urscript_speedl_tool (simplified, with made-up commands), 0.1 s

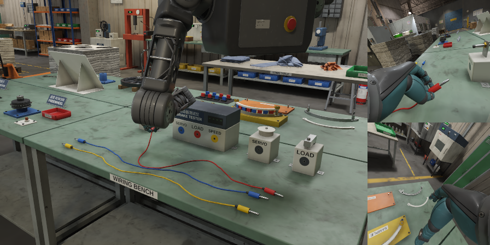R 471 105 1606, -6 100 6, 100 6 4, 96, tips 15 -12 123, 21 106 124, 4 106 125, -13 107 122. L -125 456 1282, -14 92 38, 99 17 -4, 8, tips 15 -35 124, 24 -60 125, 7 -56 125, -10 -42 56. Base. Camera 536, 0 32 95, 100 -1 0

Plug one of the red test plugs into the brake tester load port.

right: speedl(in_tool([0.000, 0.000, 0.000, 0.00, 0.00, 0.00]), a=5)
right: rq_move(0)
right: set_thumb([0.000, 0.000, 0.000])
right: set_index([0.000, 0.000, 0.000])
right: set_middle([0.000, 0.000, 0.000])
right: set_ring([0.000, 0.000, 0.000])
left: speedl(in_tool([-0.080, 0.197, -0.037, -0.31, -0.38, 0.70]), a=5)
left: rq_move(255)
left: set_thumb([0.000, 0.000, 0.000])
left: set_index([0.000, 0.000, 0.000])
left: set_middle([0.000, 0.000, 0.000])
left: set_ring([0.000, 0.000, 0.000])
set_base([0.000, 0.000, 0.00])
